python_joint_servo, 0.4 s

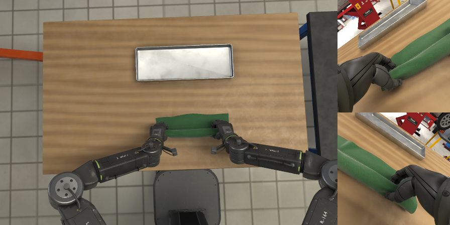R joints 81 40 -118 112 33 -51 104, 469 -98 880, -13 22 -97, 99 -1 -13, 24, tips 14 18 105, 21 54 105, 6 54 105, -8 35 48, -18 34 43. L joints 82 42 -120 112 33 -48 102, 468 112 878, -14 -21 -97, -99 1 14, 22, tips 14 -21 105, 20 -55 106, 6 -55 105, -9 -36 47, -18 -35 43. Torso joints 801. Base. Camera 473 90 1939, 8 0 -100, -4 -100 -1
right.servo_j([1.412, 0.703, -2.061, 1.948, 0.575, -0.883, 1.819])
right.gripper.move(0.024)
right.move_thumb(0.014, 0.018, 0.105)
right.move_index(0.021, 0.054, 0.105)
right.move_middle(0.006, 0.054, 0.105)
right.move_ring(-0.008, 0.035, 0.048)
right.move_little(-0.018, 0.034, 0.043)
left.servo_j([1.435, 0.734, -2.095, 1.949, 0.583, -0.837, 1.787])
left.gripper.move(0.022)
left.move_thumb(0.014, -0.021, 0.105)
left.move_index(0.020, -0.055, 0.106)
left.move_middle(0.006, -0.055, 0.105)
left.move_ring(-0.009, -0.036, 0.047)
left.move_little(-0.018, -0.035, 0.043)
torso.move(0.801)
base.move(0.000, 0.000, 0.000)

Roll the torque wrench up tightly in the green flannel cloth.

right.servo_j([1.418, 0.505, -1.936, 1.367, 1.794, -1.097, 0.941])
right.gripper.move(0.009)
right.move_thumb(0.015, 0.043, 0.097)
right.move_index(0.019, 0.042, 0.102)
right.move_middle(0.005, 0.043, 0.101)
left.servo_j([1.463, 0.513, -2.015, 1.362, 1.865, -1.062, 0.879])
left.gripper.move(0.007)
left.move_thumb(0.014, -0.044, 0.098)
left.move_index(0.018, -0.042, 0.102)
left.move_middle(0.004, -0.045, 0.102)
